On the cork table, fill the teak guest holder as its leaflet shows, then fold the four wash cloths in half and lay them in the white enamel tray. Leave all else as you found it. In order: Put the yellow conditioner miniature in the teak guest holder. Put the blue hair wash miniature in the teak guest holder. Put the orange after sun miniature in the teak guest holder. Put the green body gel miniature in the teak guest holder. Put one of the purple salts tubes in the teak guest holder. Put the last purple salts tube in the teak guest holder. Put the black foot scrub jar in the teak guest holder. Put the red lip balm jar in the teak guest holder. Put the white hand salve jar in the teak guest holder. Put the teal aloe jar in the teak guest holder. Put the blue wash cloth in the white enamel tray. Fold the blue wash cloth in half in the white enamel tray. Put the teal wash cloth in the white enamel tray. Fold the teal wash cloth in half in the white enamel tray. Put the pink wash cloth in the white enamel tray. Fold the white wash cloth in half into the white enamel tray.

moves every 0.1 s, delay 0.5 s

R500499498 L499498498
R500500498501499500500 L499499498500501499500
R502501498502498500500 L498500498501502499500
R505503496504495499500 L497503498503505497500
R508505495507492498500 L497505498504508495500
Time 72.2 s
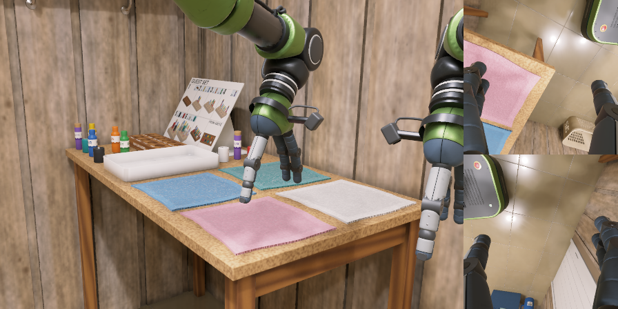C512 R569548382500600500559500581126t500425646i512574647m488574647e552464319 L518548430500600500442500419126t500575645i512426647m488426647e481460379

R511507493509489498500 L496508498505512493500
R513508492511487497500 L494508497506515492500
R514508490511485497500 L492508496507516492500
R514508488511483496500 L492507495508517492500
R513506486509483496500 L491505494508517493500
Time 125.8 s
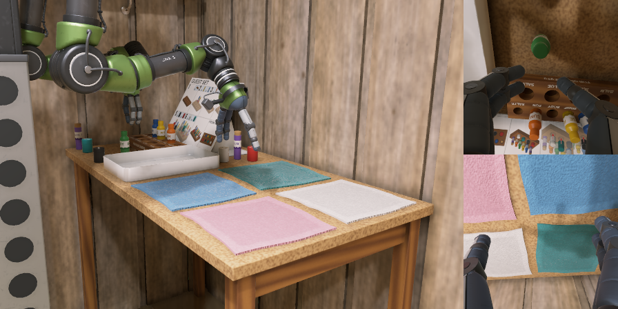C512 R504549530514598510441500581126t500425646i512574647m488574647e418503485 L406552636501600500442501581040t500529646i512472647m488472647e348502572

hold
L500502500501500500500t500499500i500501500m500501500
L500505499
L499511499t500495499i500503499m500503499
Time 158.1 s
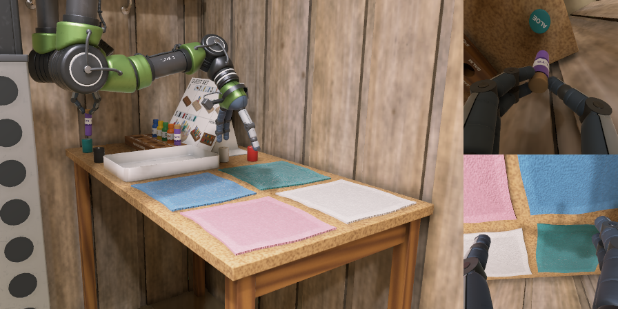C512 R504549530514598510441500581126t500425646i512574647m488574647e418503485 L360548667500599510400501498014t500515645i512484647m488484646e364504578

L532499518500520498500
L532499520500520498500
L532499521499520498500
L533498522499520498500
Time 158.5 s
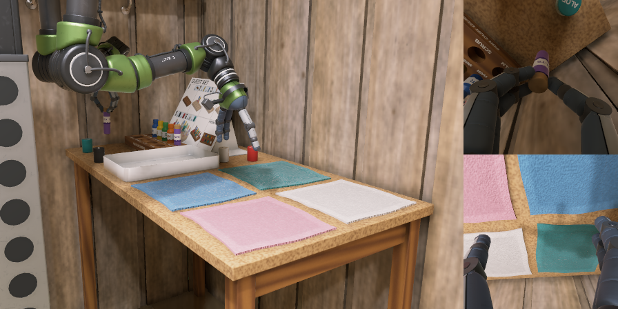C512 R504549530514599510441500581126t500425646i512574647m488574647e418503485 L374547673504600508402502519014t500515645i512484647m488484646e365504584

L533498522499520499500
L533499521500519499500
L530500519500518498500
L527502518500516498500
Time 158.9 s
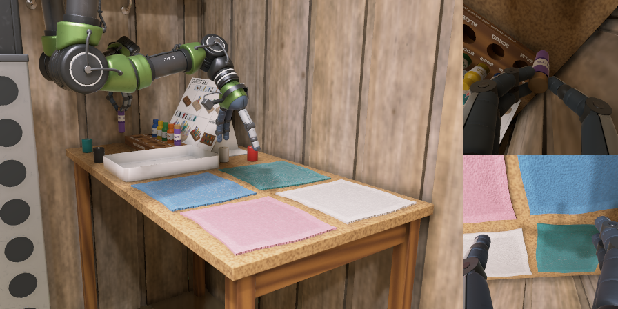C512 R504549530514598510441500581126t500425646i512574647m488574647e418503485 L386547680507600506410504542014t500515645i512484647m488484646e368504591

L523504517500511499500
L521507516
L516508512
L511506508
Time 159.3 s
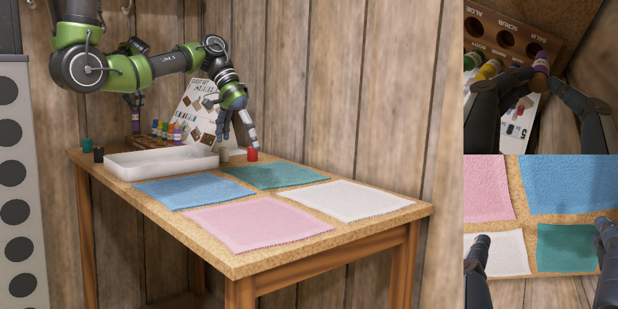C512 R504549530514598510441500581126t500425646i512574647m488574647e418503485 L400547690510600502425506566014t500515645i512484647m488484646e372503599

hold
L501500501
hold
hold
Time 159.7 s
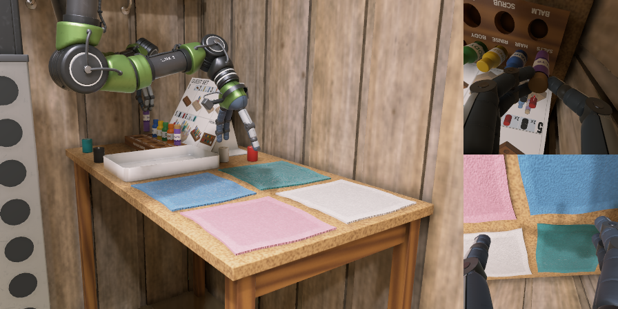C512 R504549530514598510441500581126t500425646i512574647m488574647e418503485 L408548696511599500435507576014t500515645i512484647m488484646e376501606

hold
hold
L499500498
L499501498
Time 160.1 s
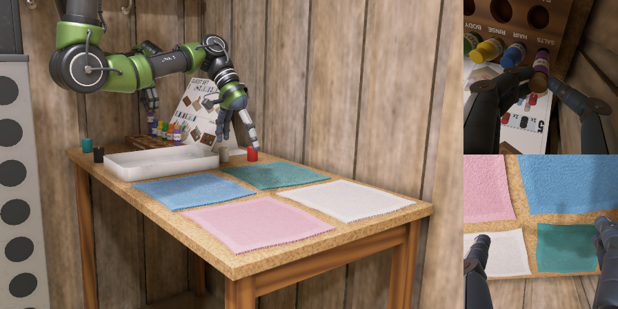C512 R504549530514599510441500581126t500425646i512574647m488574647e418503485 L412550699511599500436507576014t500515645i512484647m488484646e378500609

L498502498
L498503498
L498504499
L499505499t500490497i500512496
L500505499
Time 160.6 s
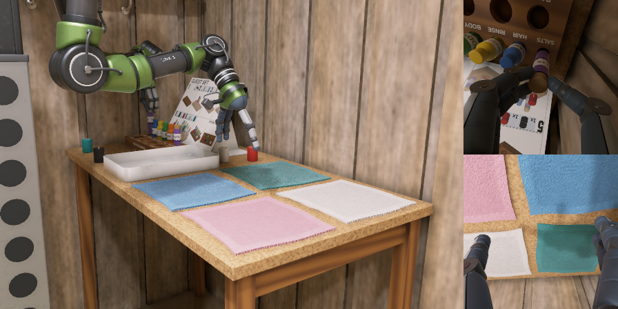C512 R504549530514599510441500581126t500425646i512574647m488574647e418503485 L412551699511599500436507576014t500515645i512484647m488484646e378500609

L500505499
L500506499
L500506499
L499506499
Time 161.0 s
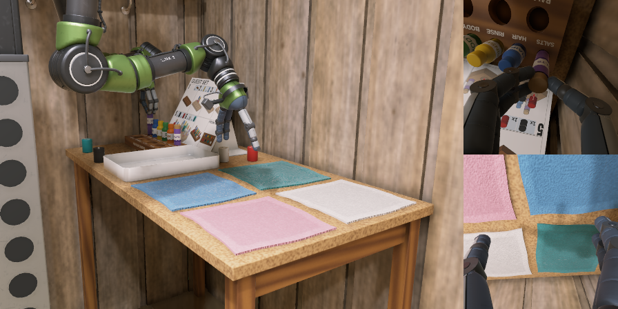C512 R504549530514598510441500581126t500425646i512574647m488574647e418503485 L411552699511599500436507576014t500515645i512484647m488484646e377500608

L500505499
L499505499
L500505499
L499504499
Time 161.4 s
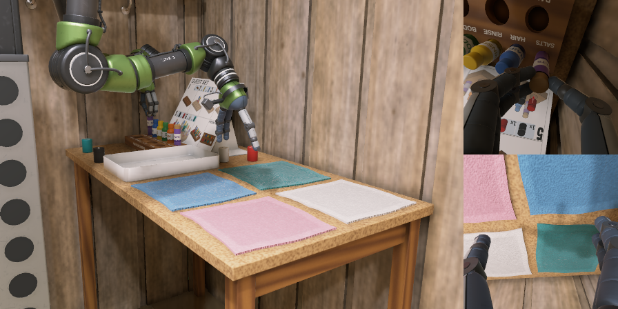C512 R504549530514598510441500581126t500425646i512574647m488574647e418503485 L411555699511599500436507576014t500516645i512485647m488485646e377500608

L500503499
L500502499
L500502499
hold
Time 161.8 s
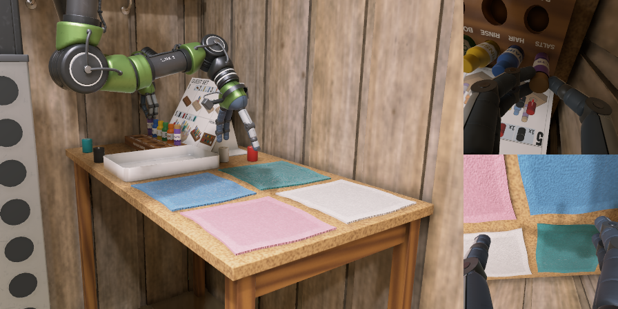C512 R504549530514598510441500581126t500425646i512574647m488574647e418503485 L411557699511599500436507576014t500516645i512485647m488485646e377500608

L499501499
L499501499
L499501499
L500502499
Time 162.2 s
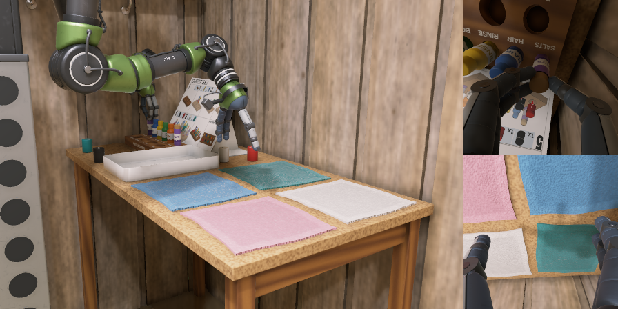C512 R504549530514598510441500581126t500425646i512574647m488574647e418503485 L411558699511599500436507576014t500516645i512485647m488485646e377500608

hold
L499499499
L499499499
hold
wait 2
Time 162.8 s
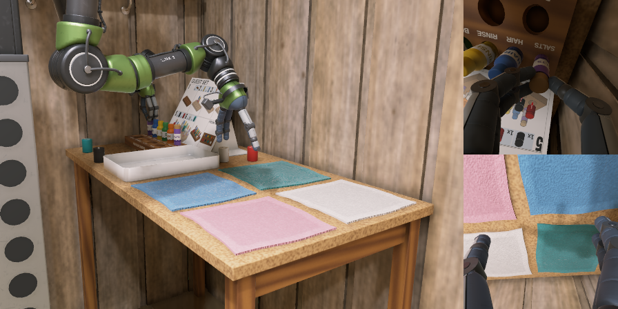C512 R504549530514598510441500581126t500425646i512574647m488574647e418503485 L411559699511599500436507576014t500516645i512485647m488485646e377500608

hold
Lt500492497i500507497m500506498
Lt500498499i500502499m500502499
Lt500501500i500499500m500499500
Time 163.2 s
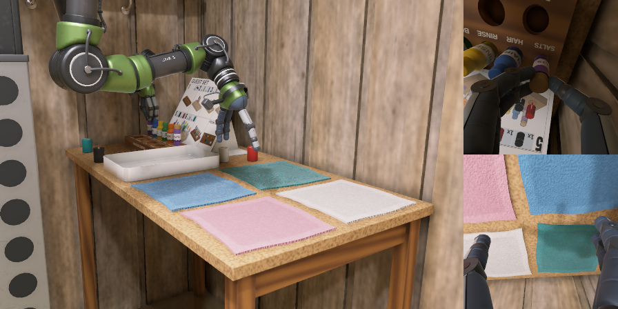C512 R504549530514599510441500581126t500425646i512574647m488574647e418503485 L411559699511599500436507576014t500516645i512485647m488485646e377500608

Lt500503500i500498500m500498500
Lt500504500i500497500m500497500
Lt500505500i500494500m500495500
Lm500495500
hold
Li500499500m500499500
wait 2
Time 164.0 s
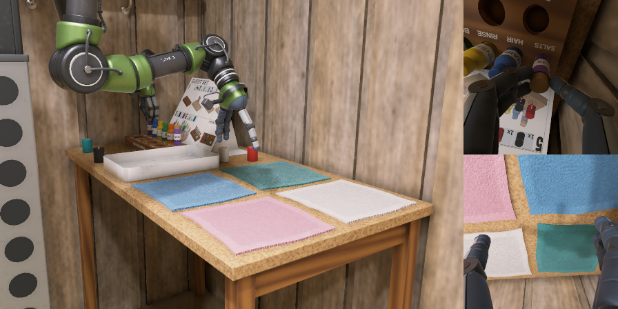C512 R504549530514598510441500581126t500425646i512574647m488574647e418503485 L411559699511599500436507576021t500520645i512482647m488482646e377500608

L499494499
L499488498t500501500i500499500m500499500
L498478493
L497472485t500504500i500496500m500496500
L497477469500500501500t500503500m500497500
L497489455499500503500t500504500i500496500m500497500
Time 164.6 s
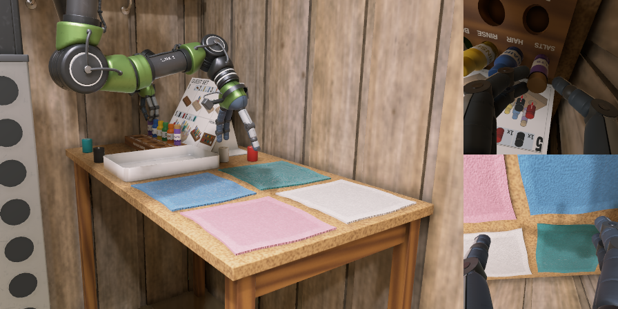C512 R504549530514598510441500581126t500425646i512574647m488574647e418503485 L411559699511599500436507576028t500523645i512478647m488478646e377500608

L498499445499500504500t500503500i500497500m500497500
L499504443499500504500t500504500i500496500m500496500
L499506442499500504500m500496500
L498507443498500504500t500503500i500497500m500496500
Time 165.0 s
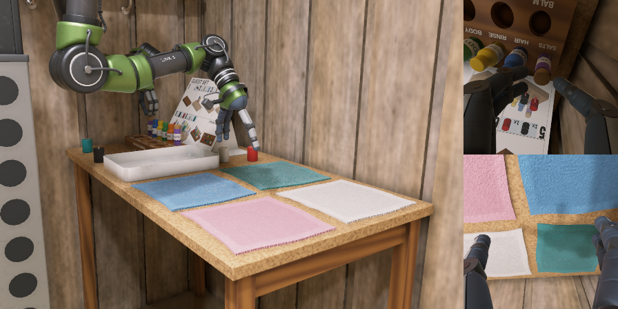C512 R504549530514599510441500581126t500425646i512574647m488574647e418503485 L411551696511599500436507576032t500525646i512476647m488476647e377501606

L495507443498500504500t500504500i500496500m500496500
L493508444498500503500
L488509445499500503500t500504500i500496500m500497500
L484510446499500503500t500502500
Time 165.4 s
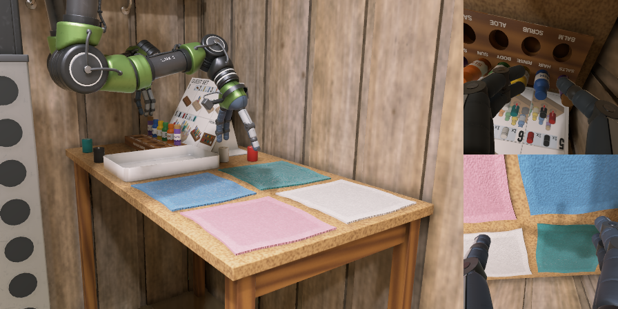C512 R504549530514598510441500581126t500425646i512574647m488574647e418503485 L411551677507600500435505576040t500530646i512472647m488472647e372503594

L478512449499500503500
L474513451498500502500t500501500m500498500
L469514454498500502500
L466514456m500499500
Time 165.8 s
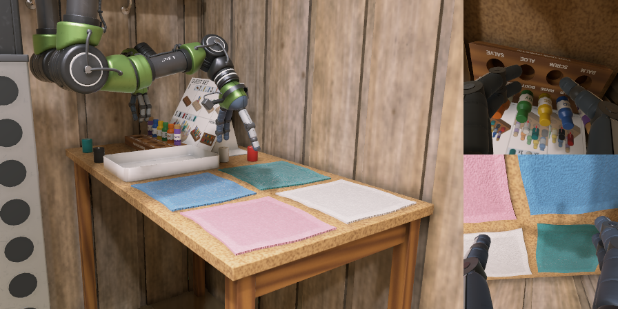C512 R504549530514599510441500581126t500425646i512574647m488574647e418503485 L410554656502600498435503576048t500533646i512468647m488468647e363504582

L464515458499500502500
L464515459
L468513465499500502500
L474510471t500501500i500499500m500499500
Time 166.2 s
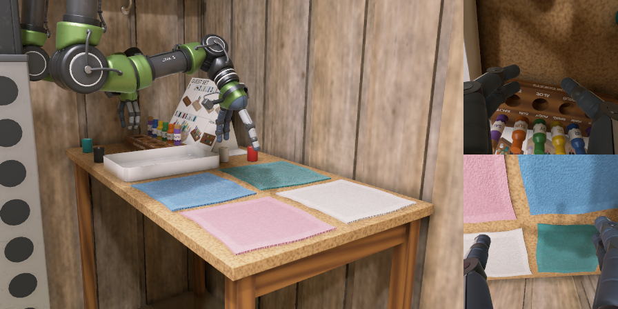C512 R504549530514599510441500581126t500425646i512574647m488574647e418503485 L404558640499600497435501576051t500535646i512466647m488466647e351502571

L482507480
L488505487
L494502493
hold
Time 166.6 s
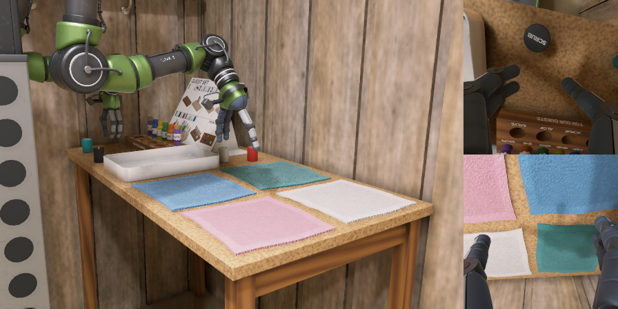C512 R504549530514598510441500581126t500425646i512574647m488574647e418503485 L390563623496600496435501576052t500535646i512466647m488466647e336497563

L500500499
L500500500
hold
hold
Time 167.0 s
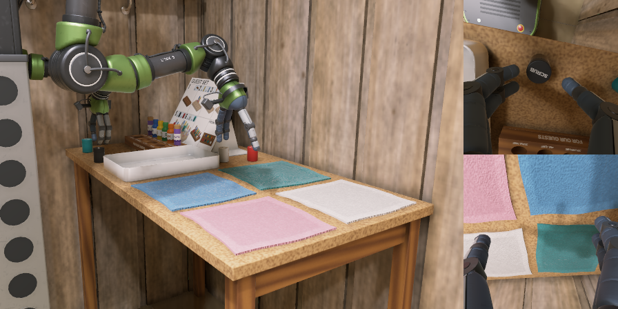C512 R504549530514598510441500581126t500425646i512574647m488574647e418503485 L384566615495600496435500576054t500536646i512465647m488465647e327492560

hold
L500502500
L500505500t500499500i500501500m500501500
L500510500t500496499i500504499m500503499
L500513500t500497500i500502500m500503500
L500515500500500501500t500496500i500504500m500503500
L500514500t500500501i500501500m500501500
L500511500
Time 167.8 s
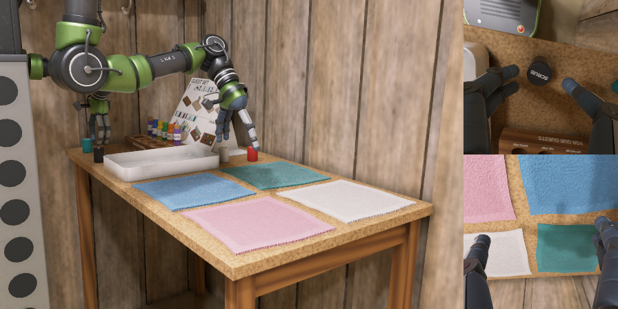C512 R504549530514598510441500581126t500425646i512574647m488574647e418503485 L384566615495600495435501576054t500536646i512465647m488465647e326492560

L499507500t500501500i500499500
hold
L499501499
hold
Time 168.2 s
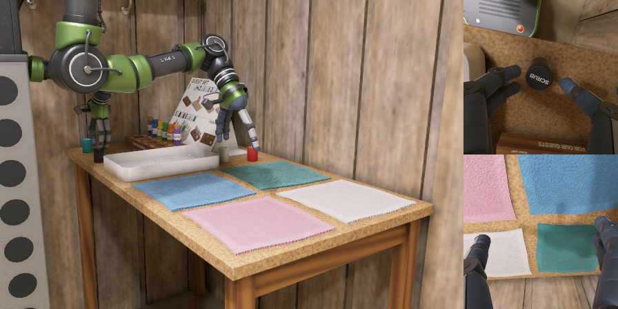C512 R504549530514598510441500581126t500425646i512574647m488574647e418503485 L384571615495600495435500576048t500533645i512468647m488468646e327493561

Lt500495500i500505500m500504501
L500500500
Lt500495500i500505500m500504500
Lt500495500i500505500m500505500
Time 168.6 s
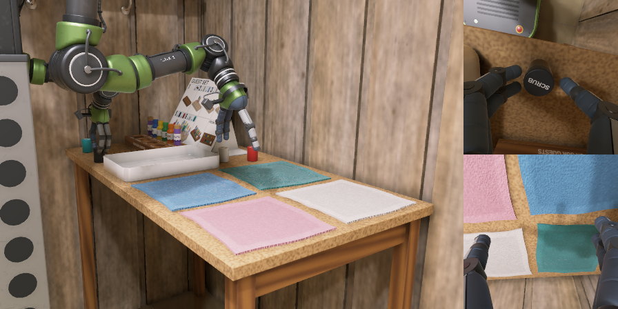C512 R504549530514598510441500581126t500425646i512574647m488574647e418503485 L384574615494600495435500576048t500533646i512468647m488468646e328493561

Lt500495500i500505500m500506500
Lt500495500i500505500
Lt500495500i500505500m500505500
Lt500499500i500501500m500501500
Lt500494498i500504499m500505499
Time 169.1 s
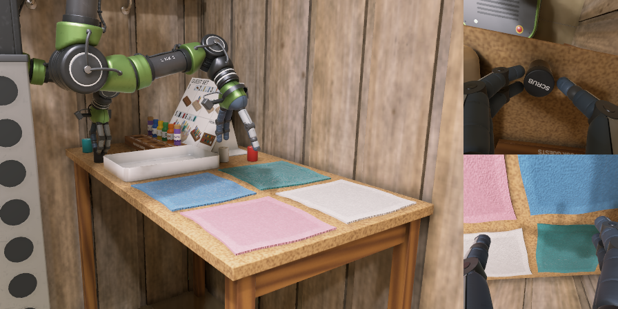C512 R504549530514598510441500581126t500425646i512574647m488574647e418503485 L384574615494600495435500576041t500529646i512472647m488471647e328493562

Lt500489496i500508497m500508497
Lt500486495i500511496m500511496
hold
Li500511497m500511497
hold
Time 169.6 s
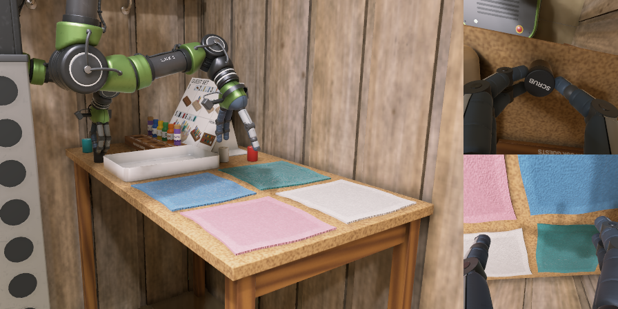C512 R504549530514598510441500581126t500425646i512574647m488574647e418503485 L384574615494600495435500576031t500525646i512476647m488476647e328493562

hold
L500495500
L502490501
L504480504
L508472509
L513469519500501500500
L518473529
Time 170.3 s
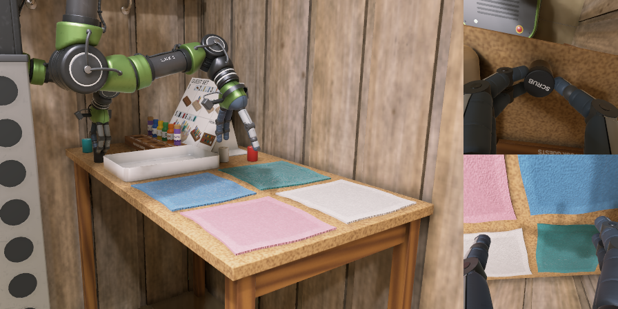C512 R504549530514598510441500581126t500425646i512574647m488574647e418503485 L384574615494600495435500576029t500523645i512477646m488477646e328493562

L521482538500501500500
L523489543
L524494545500501500500
L523496545
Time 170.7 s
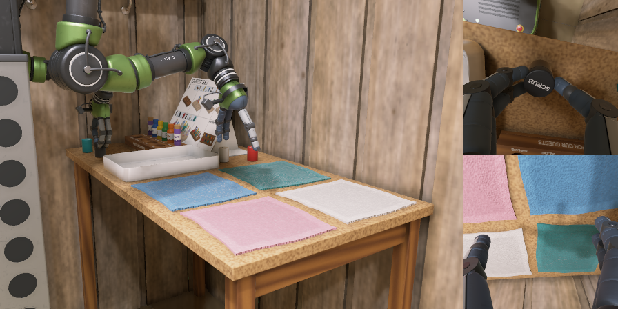C512 R504549530514598510441500581126t500425646i512574647m488574647e418503485 L385568617494600495435500576029t500523645i512477646m488477646e328493561

L523496545501502499500
L522497545501502499500
L522497546
L522498546500502499500
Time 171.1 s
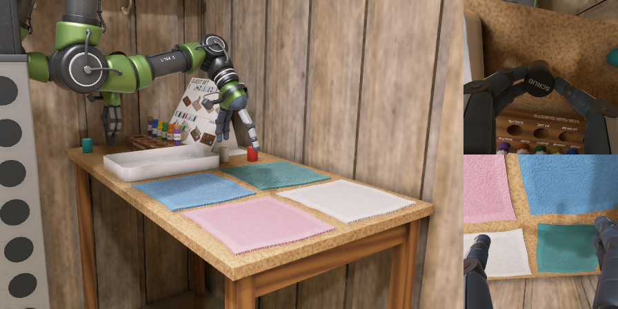C512 R504549530514598510441500581126t500425646i512574647m488574647e418503485 L392560629495600495436500577029t500523645i512477646m488477646e340498563

L522500546
L521502544500502499500
L518505537
L514508529
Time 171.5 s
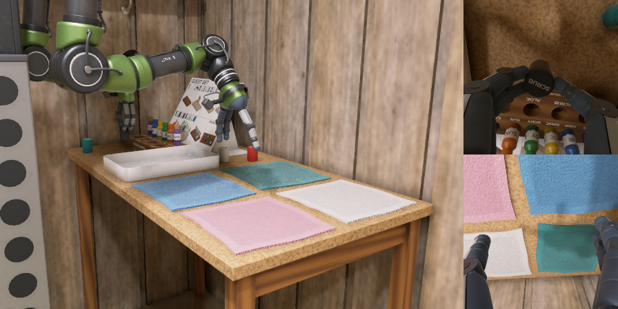C512 R504549530514598510441500581126t500425646i512574647m488574647e418503485 L400559646495600495437501578029t500523645i512477646m488477646e354503572

L509508519
L506506512
hold
hold
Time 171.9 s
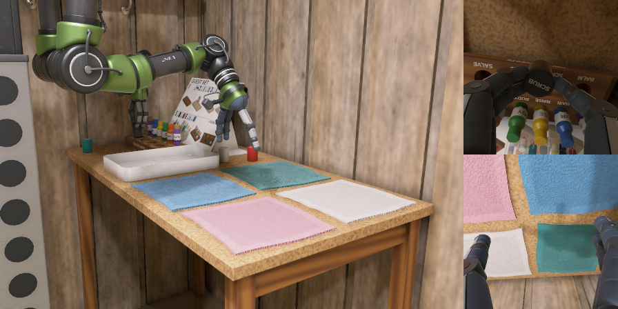C512 R504549530514598510441500581126t500425646i512574647m488574647e418503485 L408560662496600495439502579029t500523645i512477646m488477646e366504585

hold
hold
L499501500
L499502500
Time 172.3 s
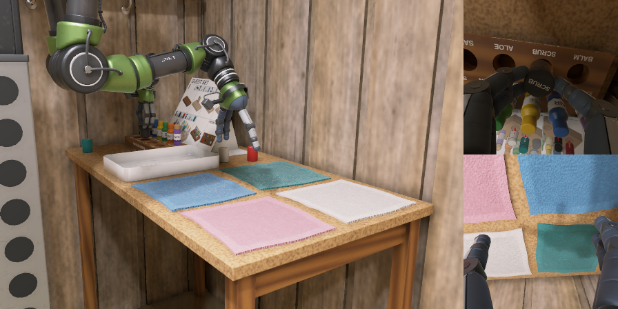C512 R504549530514598510441500581126t500425646i512574647m488574647e418503485 L412562671496600495440502580029t500523645i512477646m488477646e372504592

L498503500
L498503500
L498504499
L499505499
L499505499
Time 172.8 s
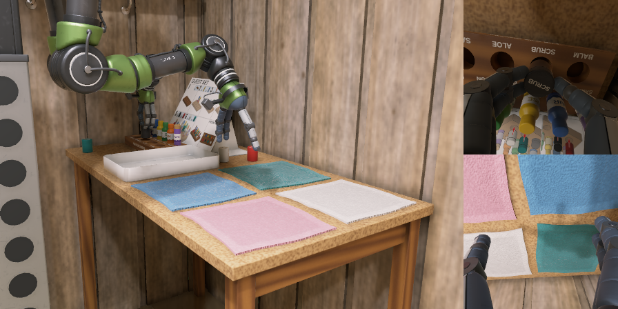C512 R504549530514598510441500581126t500425646i512574647m488574647e418503485 L412563672496600495440502580029t500523645i512477646m488477646e372504593

L500506499
L500506500
L500506499
L499505500
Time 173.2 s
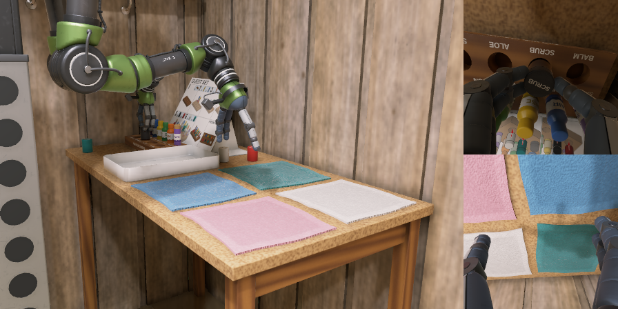C512 R504549530514598510441500581126t500425646i512574647m488574647e418503485 L412565672496600495439502580029t500523645i512477646m488477646e372504593

L499505499
L499506499
L499506499
L499505500
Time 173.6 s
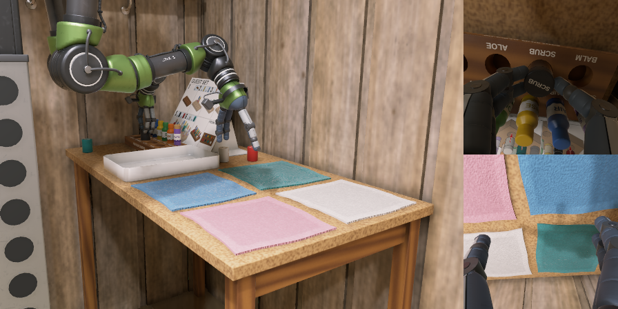C512 R504549530514598510441500581126t500425646i512574647m488574647e418503485 L412567672496600495440502580029t500523645i512477646m488477646e372503593

L500503500
L500502500
L500502499
hold
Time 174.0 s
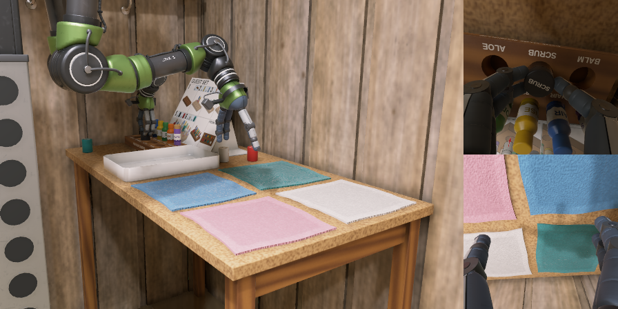C512 R504549530514598510441500581126t500425646i512574647m488574647e418503485 L412569672496600495439502580029t500523645i512477646m488477646e372503593

L499501499
L499501499
L499501499
L499501499
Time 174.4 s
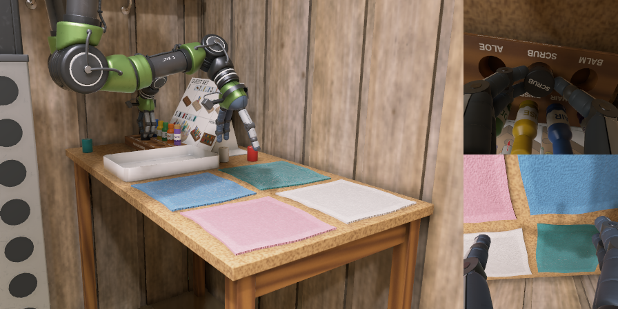C512 R504549530514598510441500581126t500425646i512574647m488574647e418503485 L412571672496600495440502580029t500523645i512477646m488477646e372503593

hold
hold
L500501499t500494499i500506499m500506499
Lt500501500i500501500m500501500
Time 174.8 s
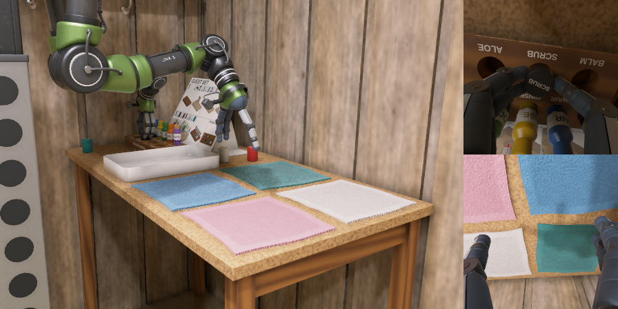C512 R504549530514598510441500581126t500425646i512574647m488574647e418503485 L412572672496600495440502580029t500523645i512477646m488477646e372503593

Lt500502500i500498500m500499500
Lt500502500i500497500m500497500
Lt500503500i500496500m500496500
L499500500t500505500i500495500m500494500
L499499500m500496500
Li500497500
hold
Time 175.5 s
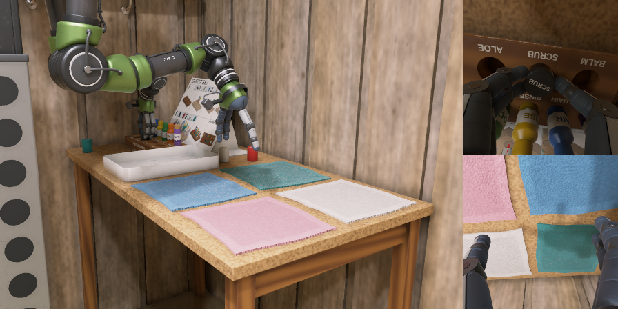C512 R504549530514598510441500581126t500425646i512574647m488574647e418503485 L412572672496600495439501580032t500525645i512476647m488476647e372503593

hold
hold
hold
L499494499
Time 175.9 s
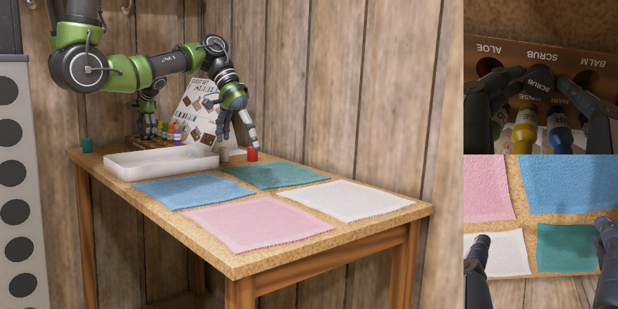C512 R504549530514598510441500581126t500425646i512574647m488574647e418503485 L412572672496600495440502580042t500530645i512471647m488470647e372503593

L498488498t500501500i500499500m500499500
L497477495
L498469491t500502500i500498500m500498500
L506468480501503499500
L515473468501505497500t500502500
L522482458501507496500i500499500m500499500
L525489454501507496500i500498500m500499500
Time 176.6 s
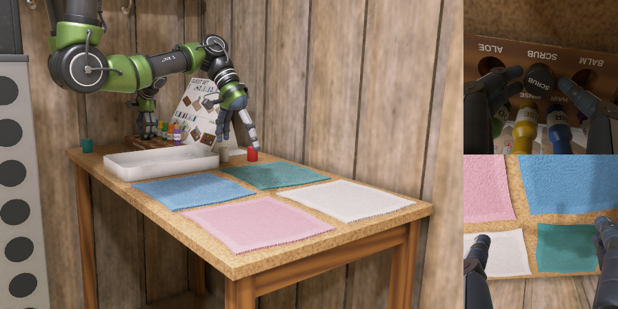C512 R504549530514599510441500581126t500425646i512574647m488574647e418503485 L412571672496600495440502580043t500531645i512470647m488470647e372503593

L527493452502507496500t500501500
L528494453502507496500t500502500m500498500
L530494455501507495500
L532495457501507495500i500499500
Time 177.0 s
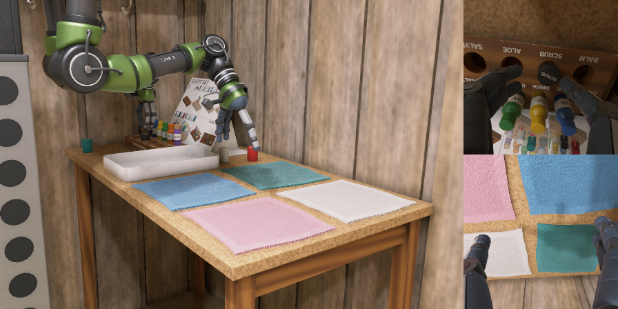C512 R504549530514598510441500581126t500425646i512574647m488574647e418503485 L413561668497600496441501581046t500532645i512469647m488469647e369504588

L536495459501507495500
L538496461501507496500
L541497464501508496500
L543498467501508495500i500499500m500499500
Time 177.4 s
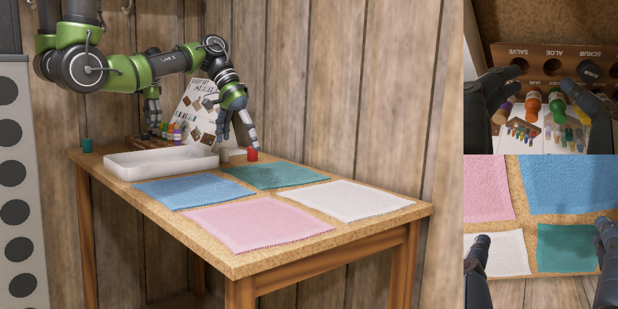C512 R504549530514598510441500581126t500425646i512574647m488574647e418503485 L424557650502600499449501586049t500534645i512467647m488468647e363504583

L545498470501507495500
L547499473501507495500
L548499475501507495500
L548500476501507495500t500501500
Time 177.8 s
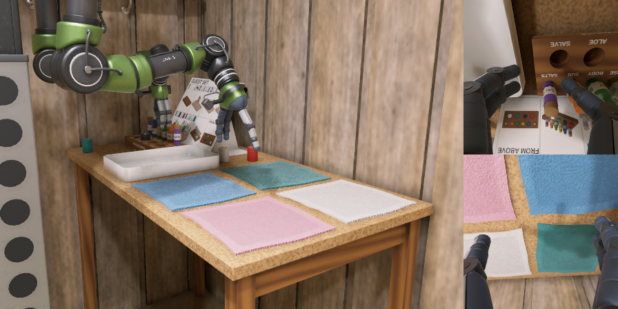C512 R504549530514599510441500581126t500425646i512574647m488574647e418503485 L435555637506600501456502590051t500535645i512467647m488467647e362504583

L548499476501507495500
L548499477502507496500
L549500479502508495500
L550501482502508495500
